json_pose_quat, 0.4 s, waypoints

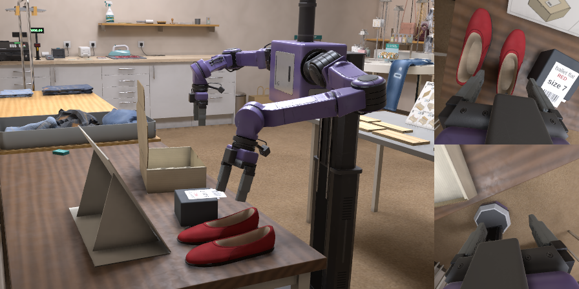R 400 -251 973, 1 -3 -100, -1 -100 3, 94. L 468 531 926, 29 12 -95, 29 -96 -3, 94. Base. Camera 810 1801 1379, -22 -95 -24, -97 23 2
{"right": {"position": [0.400, -0.251, 0.973], "rotation": [0.015, 1.000, -0.003, 0.005], "gripper": 0.094}, "left": {"position": [0.468, 0.531, 0.926], "rotation": [0.038, -0.977, -0.143, -0.153], "gripper": 0.094}, "base": [0.000, 0.000, 0.000]}

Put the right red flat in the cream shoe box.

{"right": {"gripper": 0.093}, "left": {"position": [0.493, 0.529, 0.866], "rotation": [0.019, -0.980, -0.118, -0.156]}}
